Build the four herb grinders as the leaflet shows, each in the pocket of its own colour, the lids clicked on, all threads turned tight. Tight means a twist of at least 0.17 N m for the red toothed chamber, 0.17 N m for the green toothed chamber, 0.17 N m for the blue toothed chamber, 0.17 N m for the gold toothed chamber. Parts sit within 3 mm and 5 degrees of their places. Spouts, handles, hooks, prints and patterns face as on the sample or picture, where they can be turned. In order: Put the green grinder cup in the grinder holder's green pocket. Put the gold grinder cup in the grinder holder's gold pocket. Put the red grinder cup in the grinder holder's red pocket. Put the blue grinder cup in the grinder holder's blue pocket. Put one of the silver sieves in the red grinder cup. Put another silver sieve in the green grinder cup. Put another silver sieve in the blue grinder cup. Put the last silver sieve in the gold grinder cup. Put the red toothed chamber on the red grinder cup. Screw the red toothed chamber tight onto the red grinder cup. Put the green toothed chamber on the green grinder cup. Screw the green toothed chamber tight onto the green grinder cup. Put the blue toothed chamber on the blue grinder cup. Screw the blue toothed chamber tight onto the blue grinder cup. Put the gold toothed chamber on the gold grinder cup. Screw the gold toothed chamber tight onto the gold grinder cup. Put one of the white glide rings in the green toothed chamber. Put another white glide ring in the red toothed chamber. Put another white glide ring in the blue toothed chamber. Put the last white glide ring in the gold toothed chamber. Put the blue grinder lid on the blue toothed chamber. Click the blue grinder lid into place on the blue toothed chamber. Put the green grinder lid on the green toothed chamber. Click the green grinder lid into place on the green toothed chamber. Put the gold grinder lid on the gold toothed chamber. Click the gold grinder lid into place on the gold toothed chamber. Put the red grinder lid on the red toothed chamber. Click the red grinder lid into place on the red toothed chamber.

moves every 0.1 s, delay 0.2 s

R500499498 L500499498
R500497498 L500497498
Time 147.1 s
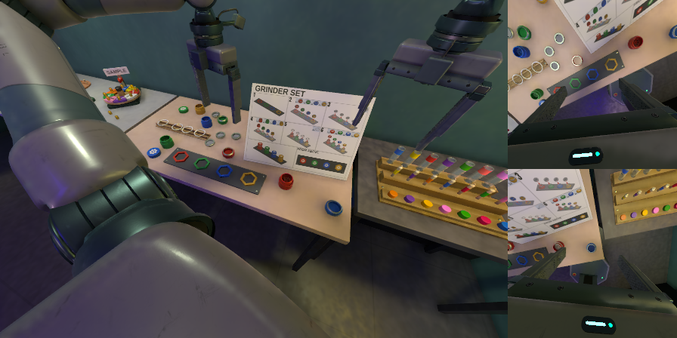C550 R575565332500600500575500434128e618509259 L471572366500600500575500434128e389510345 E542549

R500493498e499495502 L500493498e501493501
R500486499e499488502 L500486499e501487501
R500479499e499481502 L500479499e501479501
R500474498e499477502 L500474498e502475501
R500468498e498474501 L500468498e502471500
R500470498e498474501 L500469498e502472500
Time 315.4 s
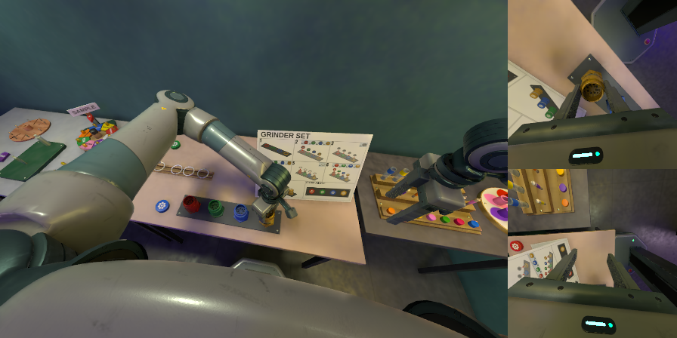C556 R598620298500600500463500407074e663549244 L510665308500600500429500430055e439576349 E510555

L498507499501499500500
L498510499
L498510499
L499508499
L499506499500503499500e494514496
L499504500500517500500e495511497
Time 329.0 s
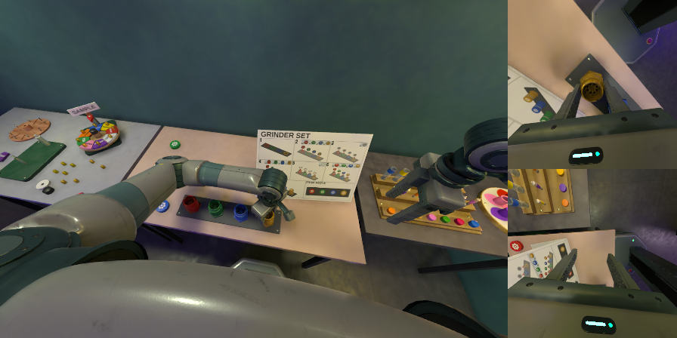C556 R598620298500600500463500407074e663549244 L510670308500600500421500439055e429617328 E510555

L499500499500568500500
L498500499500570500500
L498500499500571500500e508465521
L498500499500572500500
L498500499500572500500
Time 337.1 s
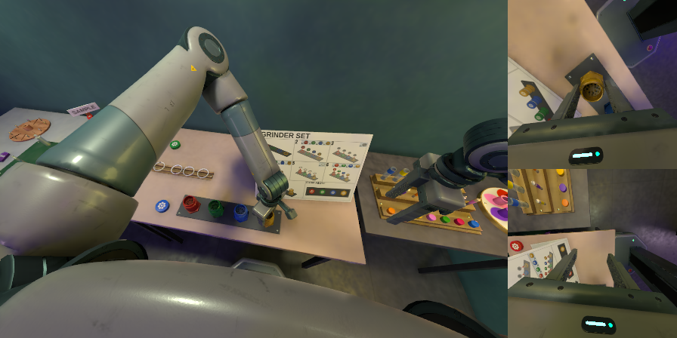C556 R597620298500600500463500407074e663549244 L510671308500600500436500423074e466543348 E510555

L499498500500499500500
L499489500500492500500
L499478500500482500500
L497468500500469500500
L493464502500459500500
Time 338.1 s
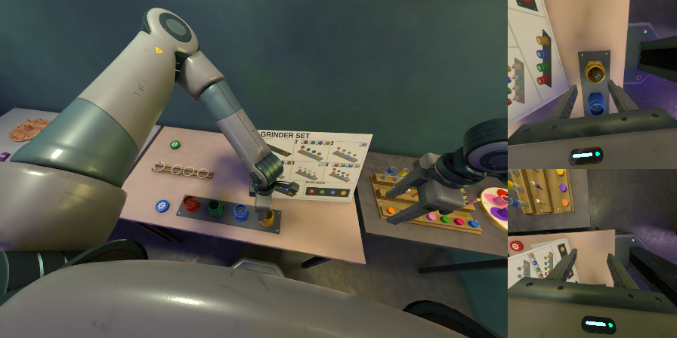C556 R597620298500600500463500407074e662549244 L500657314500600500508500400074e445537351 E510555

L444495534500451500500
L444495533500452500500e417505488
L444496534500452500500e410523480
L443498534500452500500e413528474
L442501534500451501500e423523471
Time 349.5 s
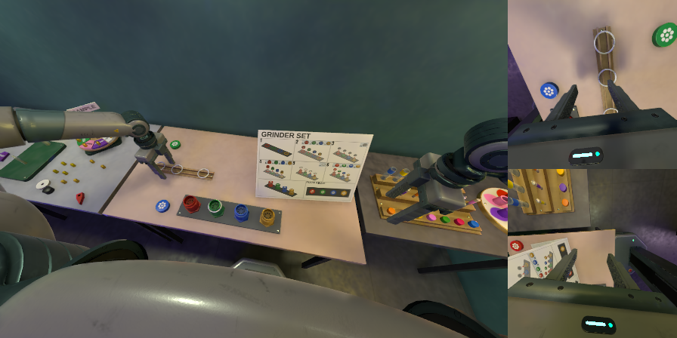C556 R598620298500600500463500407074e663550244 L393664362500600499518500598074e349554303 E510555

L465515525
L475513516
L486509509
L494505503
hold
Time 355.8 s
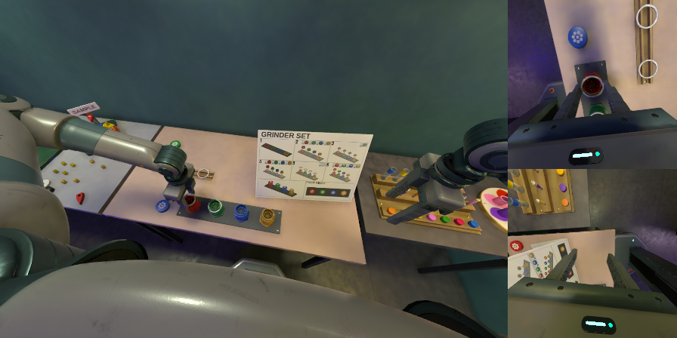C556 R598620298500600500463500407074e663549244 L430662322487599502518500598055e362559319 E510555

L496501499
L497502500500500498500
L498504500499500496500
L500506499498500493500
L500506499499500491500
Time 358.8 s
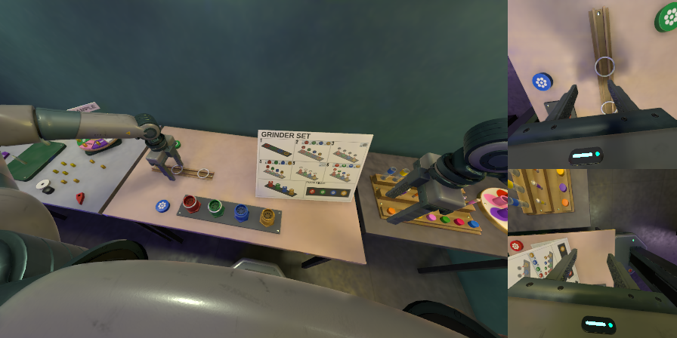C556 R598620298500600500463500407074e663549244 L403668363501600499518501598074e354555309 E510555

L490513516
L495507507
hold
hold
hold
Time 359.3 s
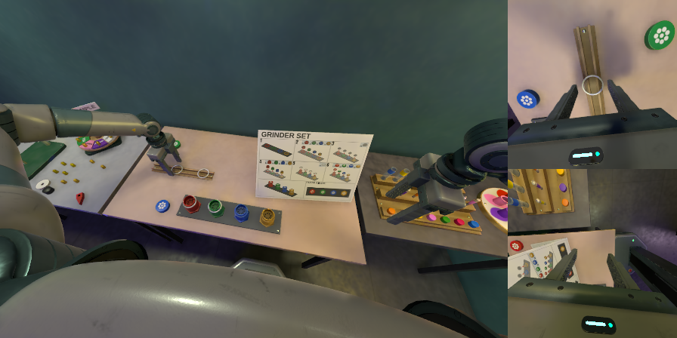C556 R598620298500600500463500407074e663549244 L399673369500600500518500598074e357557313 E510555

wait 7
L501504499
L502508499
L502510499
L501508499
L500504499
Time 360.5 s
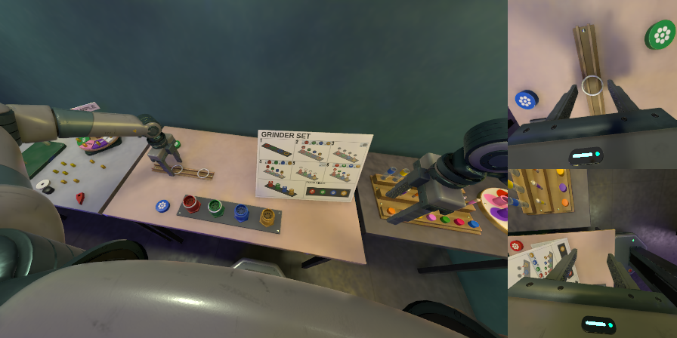C556 R598620298500600500463500407074e663549244 L400674369500600500518500598074e357559314 E510555

hold
hold
L500499499500499500477
hold
hold
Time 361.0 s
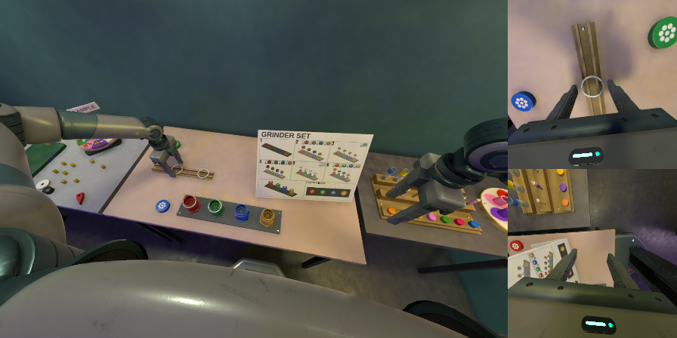C556 R598620298500600500463500407074e663549244 L400676369500600500517500598065e358559314 E510555

hold
L500498499
L503490496501500500495
L509482493
L522477484
L535478475e502491503
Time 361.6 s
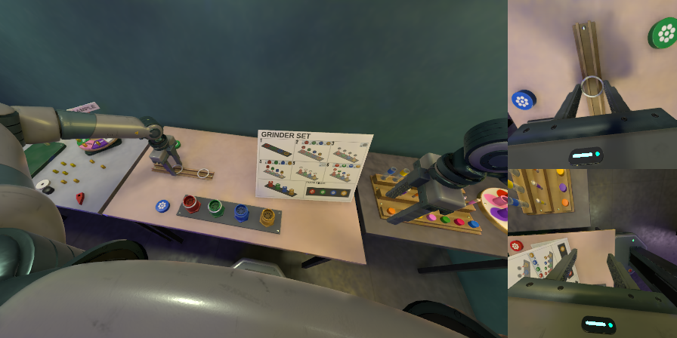C556 R598620298500600500463500407074e663549244 L401674368500600501517499599054e357558313 E510555

L544479468e505490507
L549479466499501500500
L551479465
L551480464499500501500
L550481464500500502500
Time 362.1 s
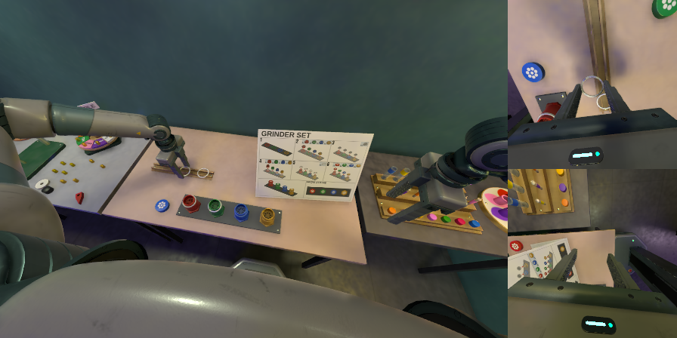C556 R598619298500600500463500407074e663549244 L420663356500600501517499598054e358553315 E510555

L551482463500500503500
L551483463500500503500e533496531
L551485463500500503500
L551488463500500502500
L552493463500500502500
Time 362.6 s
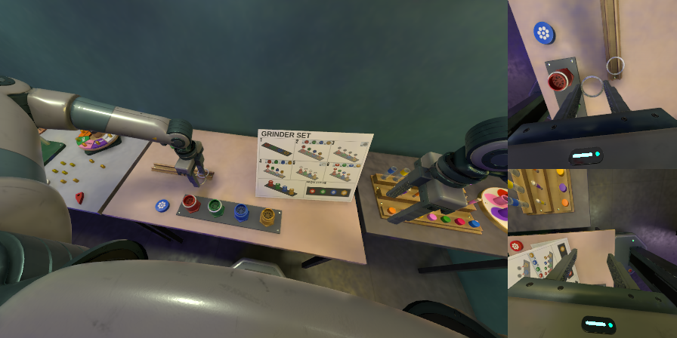C556 R598620298500600500463500407074e663549244 L443657340495600501517500599054e370553327 E510555

L552497463500500502500e558509536
L552501463500500503500
L552504463500500503500
L551505463500500503500
L546507466500500503500
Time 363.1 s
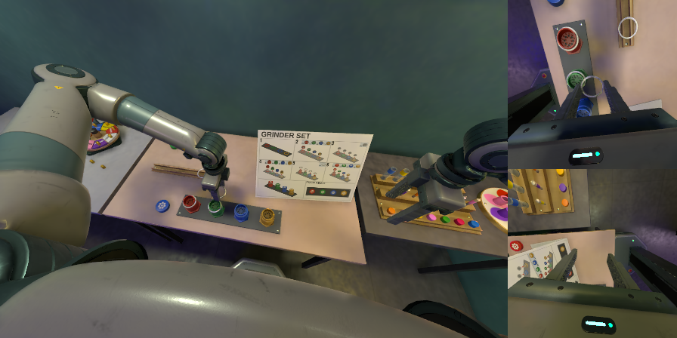C556 R598620298500600500463500407074e663549244 L466655324491600502517500599054e396557343 E510555

L539509471501500502500e562519514
L528510479501500502500
L518509486
L508506493
hold
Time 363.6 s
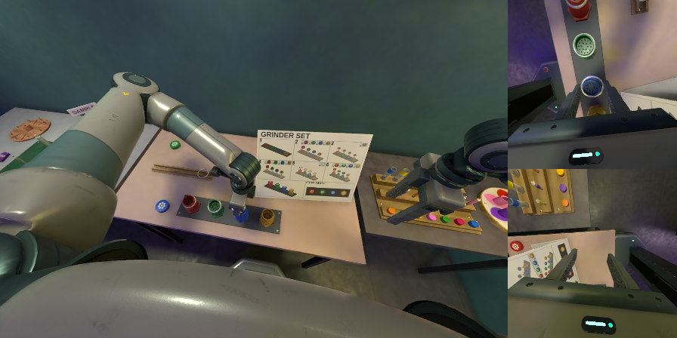C556 R598620298500600500463500407074e663549244 L483659313486599503517500599054e421566350 E510555

hold
hold
hold
hold
hold
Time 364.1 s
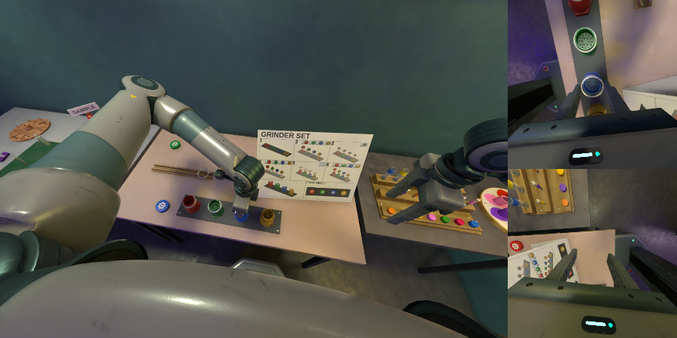C556 R598620298500600500463500407074e663549244 L484660312486599503517500599054e422567350 E510555

hold
hold
hold
L498500499
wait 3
L499503499
L499505499
L499506499
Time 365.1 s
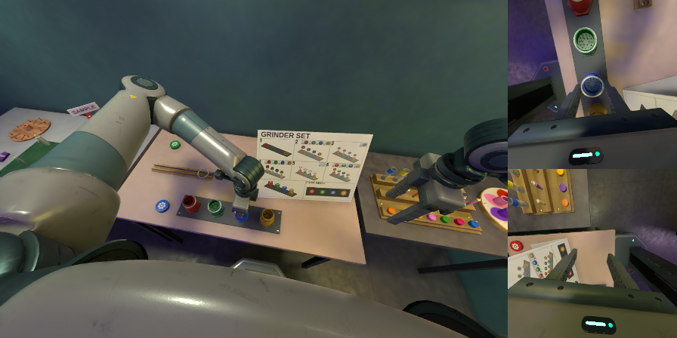C556 R598620298500600500463500407074e663549244 L484661312486599503517500599054e422567350 E510555

L499503499500500500500
L497502499
L496501499
L496502500500500498500
L497503500499500495500
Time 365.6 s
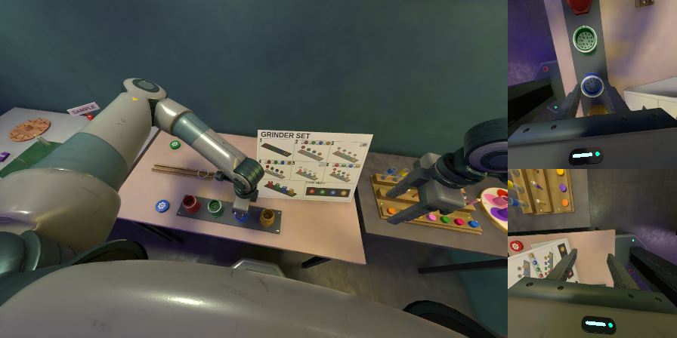C556 R598620298500600500463500407074e663549244 L483663312487599502517500599054e422569349 E510555

L498506499499500492500
L499507499498500491500
L499506499499500492500
L500505499499500494500
hold
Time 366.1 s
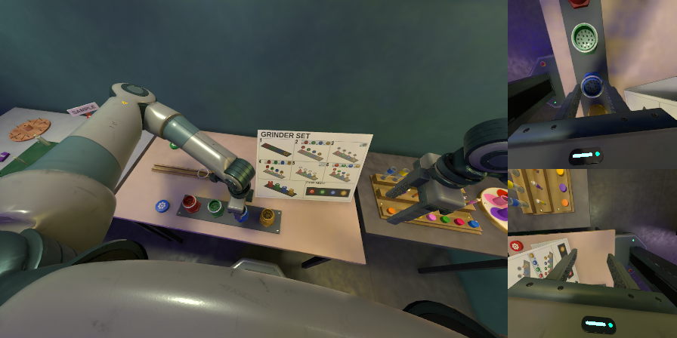C556 R598620298500600500463500407074e663549244 L483665312497600501517500599054e413571347 E510555

hold
hold
hold
L499501499500500499520
hold
hold
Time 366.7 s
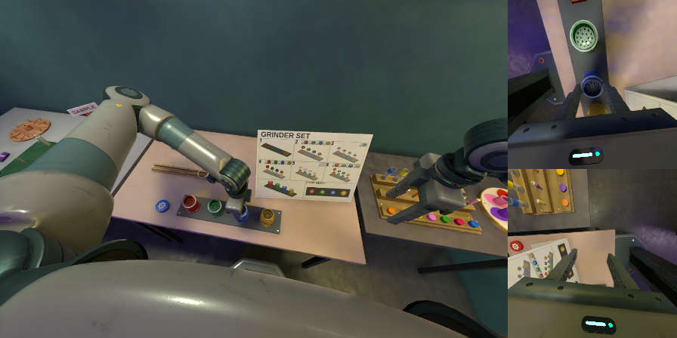C556 R598620298500600500463500407074e663549244 L483666312500600500517500599055e410572346 E510555

hold
L499497499
L499488500
L497479501e500480503
L491475508e491474501
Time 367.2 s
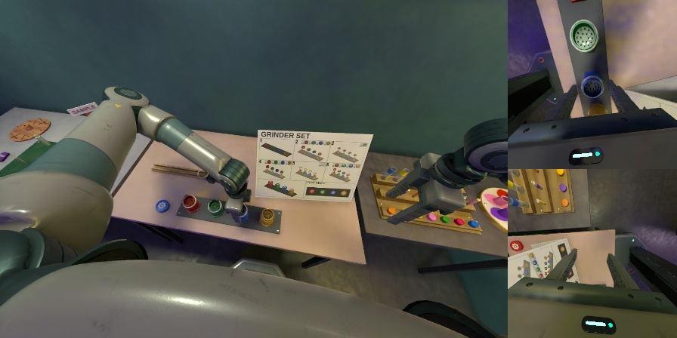C556 R598620298500600500463500407074e663549244 L483664312500600500517500599074e410571346 E510555

L483478516e479473497
L472484527e461476490
L463489536
L456493543
L454495546
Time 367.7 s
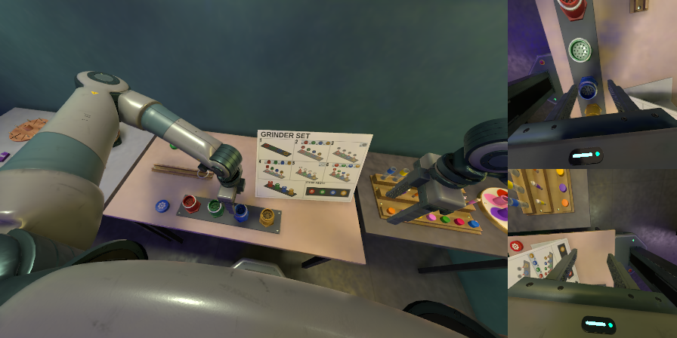C556 R598620298500600500463500407074e663549244 L473656323500600500517500599074e398560343 E510555

L454500546
L455505546e464491478
L456513545e471495481
L456519544
L457524543
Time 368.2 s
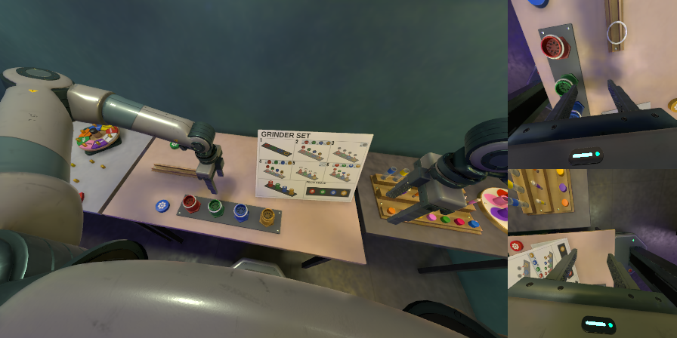C556 R598620298500600500463500407074e663549244 L455657342500600500517500599074e378555333 E510555

L458526541
L462524538
L467522532
L477518523
L485514514501500501500
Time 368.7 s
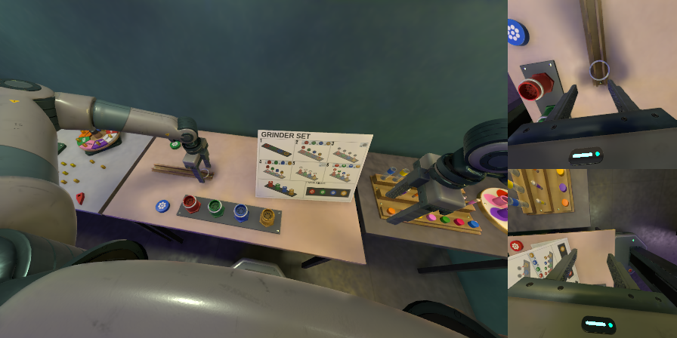C556 R598620298500600500463500407074e663549244 L437669360501600499517500599074e371558327 E510555

L493508507
hold
hold
hold
hold
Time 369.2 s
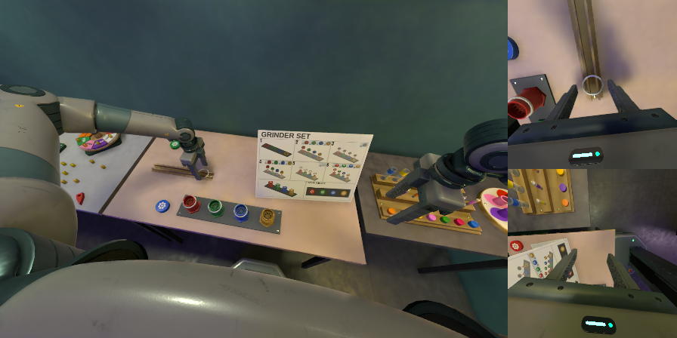C556 R598620298500600500463500407074e663549244 L433673364500600500517500599074e371560327 E510555

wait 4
L500499499
hold
hold
L501504499
L501509500
L501511500e507505505
L500508499e504503503
L500504499e504501503
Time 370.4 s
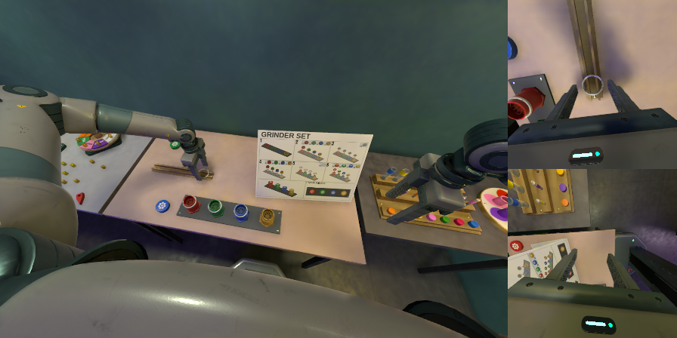C556 R598620298500600500463500407074e663550244 L433675364500600500517500599074e372561328 E510555

hold
hold
hold
L500499499500500500477
hold
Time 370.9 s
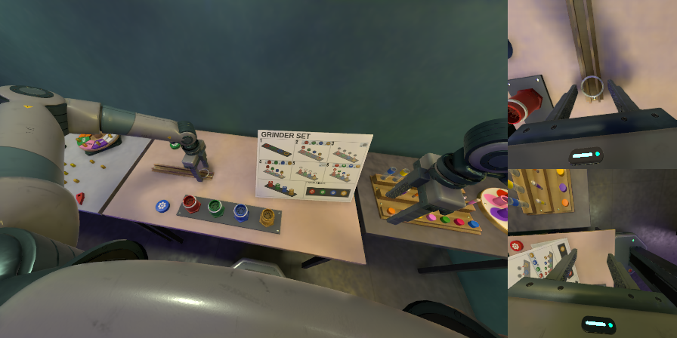C556 R598620298500600500463500407074e663549244 L434676364500600500517500599074e372561328 E510555

hold
hold
L500498499
L503490496500500500495
L509481492
L523476482
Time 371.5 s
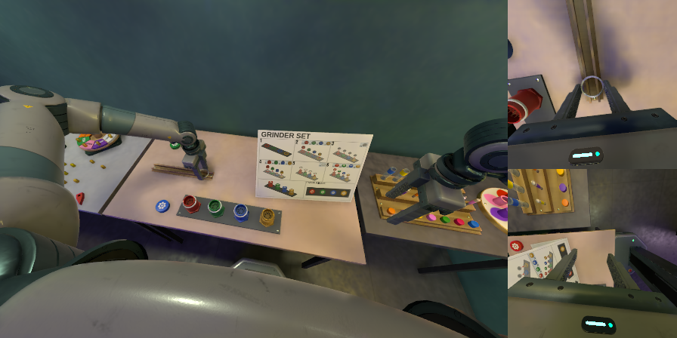C556 R598620298500600500463500407074e663549244 L434675363500600500517500599055e372561328 E510555

L536476473
L546477466e519494515
L550477463e526494519
L552478461e533494522
L552478460500500501500
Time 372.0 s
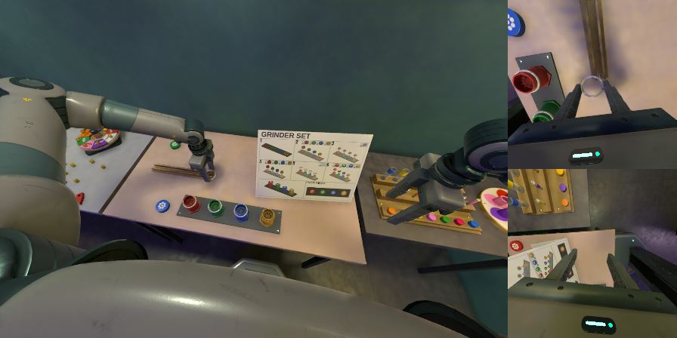C556 R598620298500600500463500407074e663549244 L450665352500600501517500599055e378557332 E510555

L551480460500500502500
L551481460500500503500
L551484460500500503500e560499526
L552487460500500503500e566502524
L552493460500500503500e570506521
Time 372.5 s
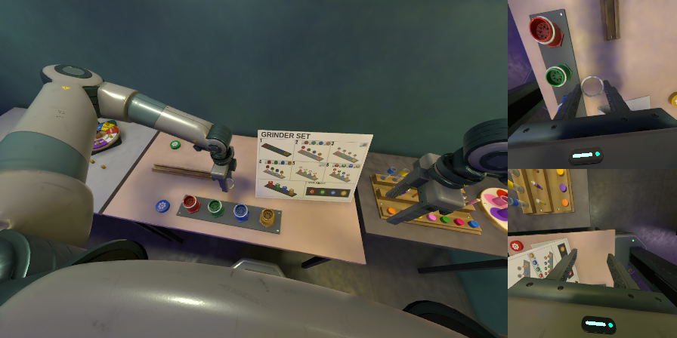C556 R598620298500600500463500407074e663549244 L476656334495600501517500599055e398557344 E510555

L553498459500500503500
L552503459501500503500
L552505460501500503500
L547508463500500503500
L541508468500500503500e564515497
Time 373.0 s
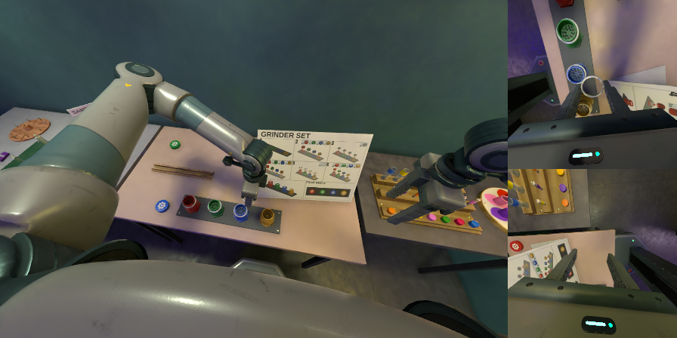C556 R598620298500600500463500407074e663549244 L497656318490600502517500599055e431562351 E510555

L530509476500500503500
L519509484
L509507492
hold
L499500499
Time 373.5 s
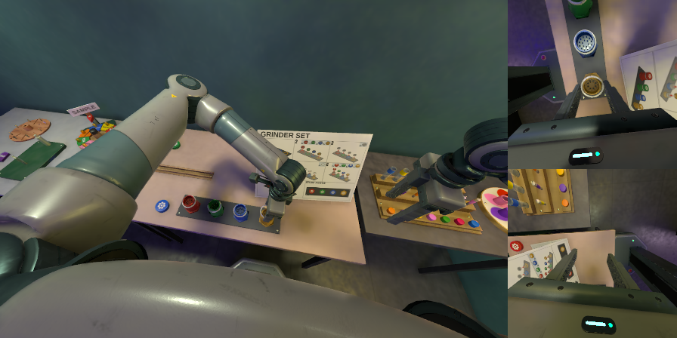C556 R597620298500600500463500407074e662549244 L510660308486599502517501599055e451567350 E510555

hold
L499499499501500500500
hold
hold
hold
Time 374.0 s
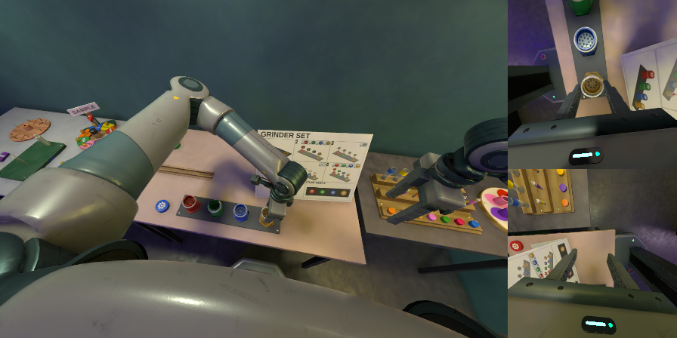C556 R597620298500600500463500407074e663549244 L511660308486599503517500599055e452567350 E510555

hold
hold
hold
L498499499
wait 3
L499503499
L500506499
L500507499
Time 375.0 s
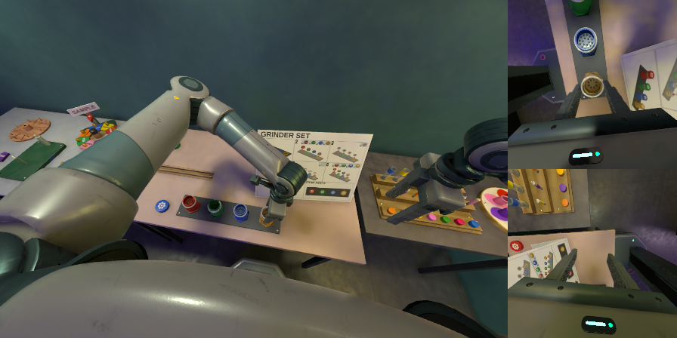C556 R597620298500600500463500407074e663549244 L510660308486599503517500599055e452568350 E510555

L499504499
L497502499
L495501499
L495502499499500498500
L497503500499500495500
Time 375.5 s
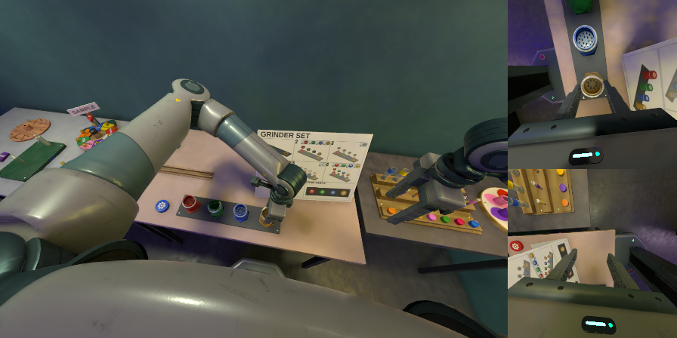C556 R597620298500600500463500407074e663549244 L510662308486599503517500599055e451569350 E510555

L499506500498500492500
L500507499498500491500
L500506499499500492500
L500504499499500494500
hold
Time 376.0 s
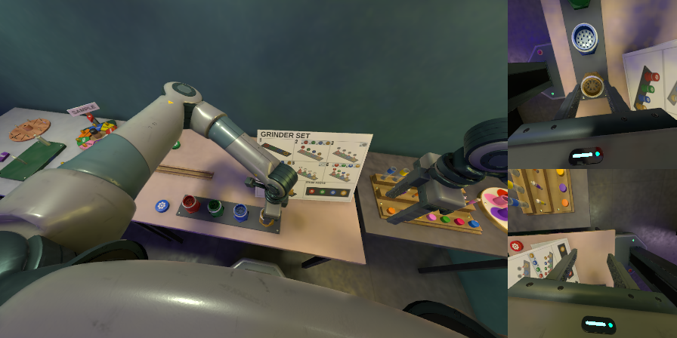C556 R597620298500600500463500407074e663549244 L510665308497600500517500599055e443572350 E510555

L499501499500500498500
hold
hold
hold
L499501499500500500519
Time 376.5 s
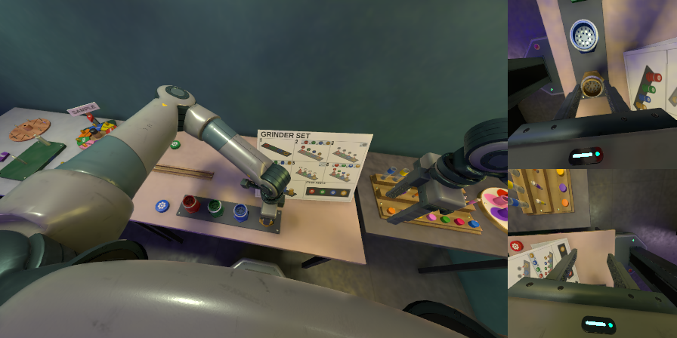C556 R598620298500600500463500407074e663549244 L510665308500600500517500599055e440573350 E510555

hold
hold
hold
L499493499
L498483499
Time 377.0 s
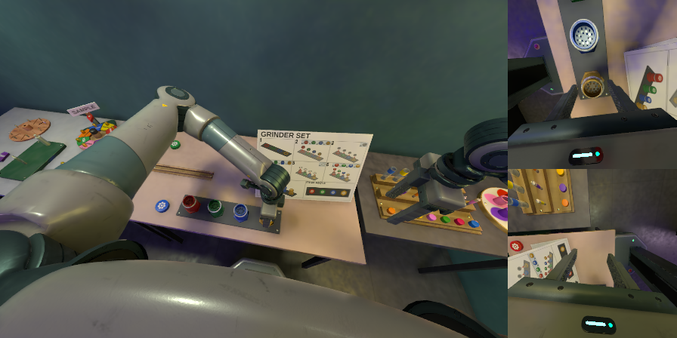C556 R598620298500600500463500407074e663549244 L510666308500600500517500599074e440574350 E510555

L492476501
L482476504e482478504
L468481507e467478503
L453487510
L442491512
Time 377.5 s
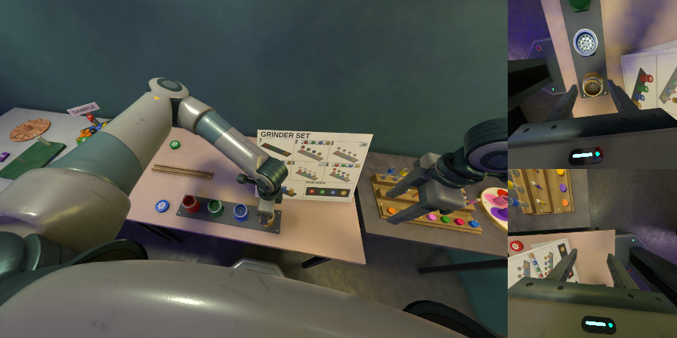C556 R597620298500600500463500407074e662549244 L505658309500600500517500599074e434567351 E510555

L436494513
L434495513e427484485
L434495512
L434496511
L434497510e425486467
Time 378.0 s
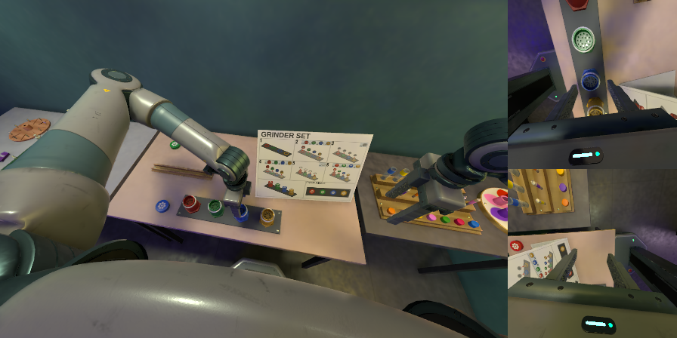C556 R598620298500600500463500407074e663549244 L478655315501600500517500599074e403560345 E510555

L433498508e427486461
L433498508e430484456
L433500507
L434501507e432496441
L434502506e436501435
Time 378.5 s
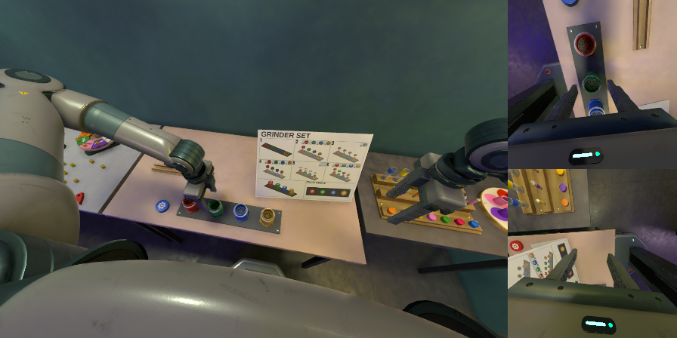C556 R598619298500600500463500407074e663549244 L448654319501600500517500599074e370553327 E510555

L433502505
L433504504
L434504503e459504431
L438512502
L444523501
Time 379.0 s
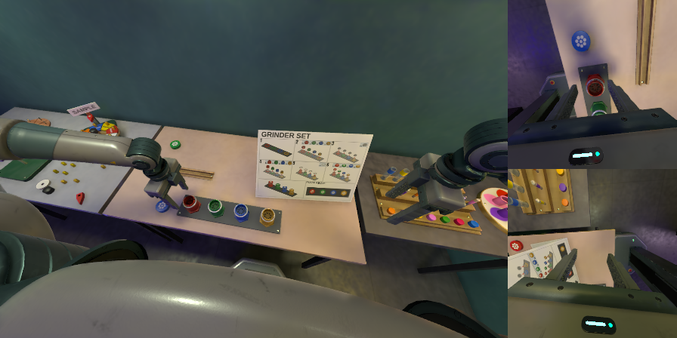C556 R598620298500600500463500407074e663549244 L419656321501600500517500599074e345554295 E510555

L453533501
L461537500
L470533500
L480526499
L489516499
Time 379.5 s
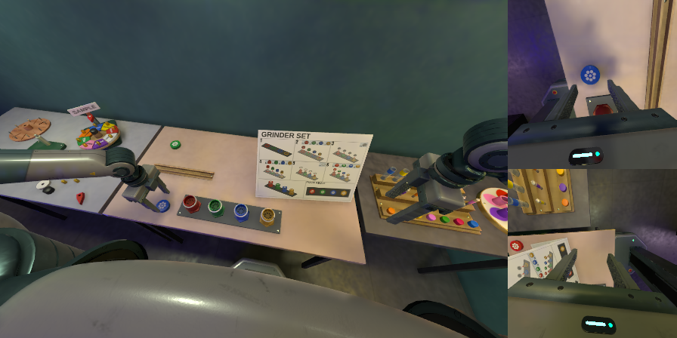C556 R598620298500600500463500407074e663550244 L398669322501600499517500599074e338557281 E510555

L496508499
hold
hold
L500499499
hold
